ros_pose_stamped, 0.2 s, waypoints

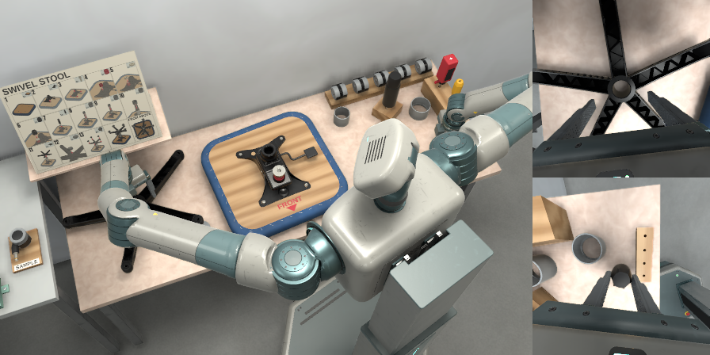R 273 -540 60, 0 1 -100, -86 51 0, 48. L 712 417 91, 0 0 -100, 1 -100 0, 122. Base. Camera -286 512 1784, 42 -26 -87, -58 -82 -4
right_pose: {position: {x: 0.2733, y: -0.5404, z: 0.0595}, orientation: {x: -0.494, y: 0.869, z: 0.003, w: 0.001}}
right_gripper: {position: 0.0479}
left_pose: {position: {x: 0.7122, y: 0.4174, z: 0.0911}, orientation: {x: -1.000, y: -0.004, z: 0.001, w: 0.000}}
left_gripper: {position: 0.1220}
base: {forward: 0.0000, left: 0.0000, turn_left: 0.000}

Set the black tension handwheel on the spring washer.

right_pose: {position: {x: 0.2877, y: -0.5107, z: 0.0781}, orientation: {x: -0.509, y: 0.861, z: 0.003, w: 0.001}}
right_gripper: {position: 0.0379}
left_pose: {position: {x: 0.7123, y: 0.4177, z: 0.0910}, orientation: {x: -1.000, y: -0.004, z: 0.001, w: 0.000}}
base: {forward: 0.0001, left: -0.0001, turn_left: 0.000}
